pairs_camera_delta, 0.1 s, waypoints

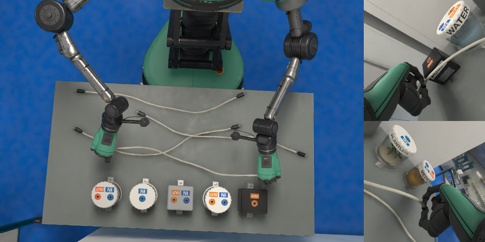R -271 101 1374, -34 21 92, -15 95 -28, 2, tips 15 34 107, 23 56 109, 6 46 62, -10 43 55, -22 43 50. L 299 200 1378, 30 45 84, 13 -89 43, 1, tips 18 -35 105, 19 -58 108, 6 -45 63, -10 -43 56, -22 -42 51. Base. Camera 1474, 2 -15 -99

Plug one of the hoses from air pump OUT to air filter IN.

R: position x=+9 y=+3 z=-27 rotation rx=-1.5 ry=+11.2 rz=+6.3 grip=-2 thumb thumb_x=+3 thumb_y=+12 thumb_z=-6 index index_x=-2 index_y=-12 index_z=-7 middle middle_x=+0 middle_y=-1 middle_z=+0 ring ring_x=+0 ring_y=+1 ring_z=+0 little little_x=+0 little_y=-1 little_z=+1 | L: position x=+0 y=-1 z=-24 rotation rx=-1.3 ry=-11.5 rz=-7.6 grip=-1 thumb thumb_x=+3 thumb_y=-20 thumb_z=-12 index index_x=+4 index_y=+20 index_z=-15 middle middle_x=+0 middle_y=+0 middle_z=+0 ring ring_x=-1 ring_y=+0 ring_z=+0 little little_x=+0 little_y=+0 little_z=+0 | base forward=+0 left=+0 turn_left=+0.0
